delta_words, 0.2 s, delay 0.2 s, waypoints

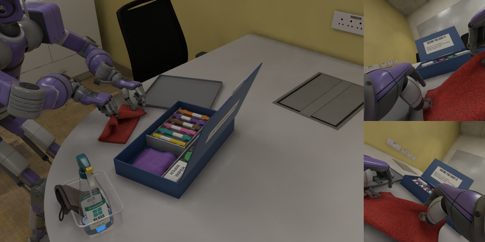R -298 776 1199, 39 92 -2, 90 -39 -21, 0, tips 16 39 123, 16 57 125, 7 45 63, -10 43 55. L -217 815 1330, 35 82 -46, -83 50 26, 22, tips 17 -21 124, 15 -72 126, 6 -43 74, -10 -40 66. Base. Camera 847, -2 56 83, 100 4 0

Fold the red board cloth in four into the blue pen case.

R right 8 up 3 tipaway 0 open 3t499494501i499504500m500498511r500497508 L down 2 away 1 tipaway 0 open 3t494503500i499500500m500500500r500500500 B499500500
